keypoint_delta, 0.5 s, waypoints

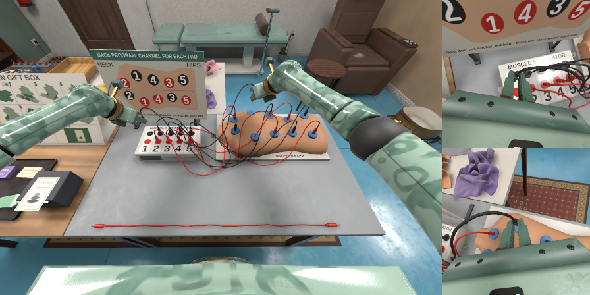R 143 423 593, -28 78 56, 90 0 44, 10. L -318 452 482, 23 83 50, 91 1 -42, 10. Base. Head 0 53. Camera 593, 0 80 61, 100 0 0

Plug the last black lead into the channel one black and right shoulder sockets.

R501534499508498505490498496 L500533496493497507510498499 B500500500
